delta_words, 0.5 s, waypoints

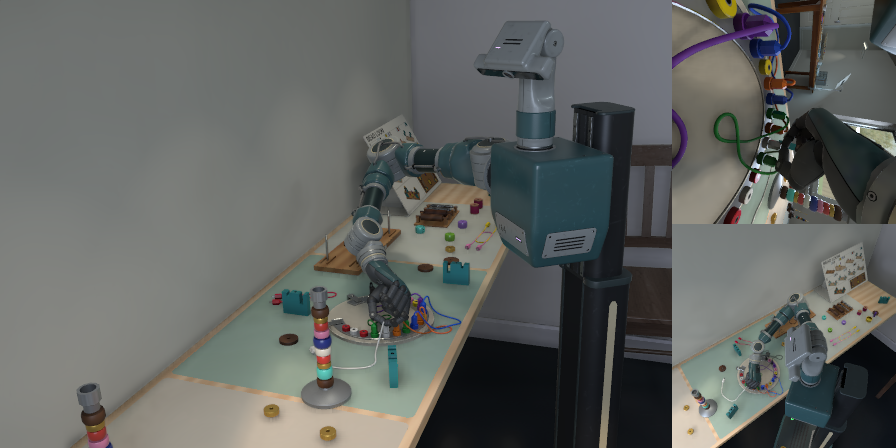R 60 659 1278, -35 65 -67, 89 2 -46, 0, tips 18 40 106, 19 51 108, 7 45 63, -10 44 56, -22 42 50. Base. Camera 699, -2 32 95, 100 6 0

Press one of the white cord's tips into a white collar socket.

R right 1 up 7 away 2 tipaway 0t504524482i506477480m500500499r500500500l500500500
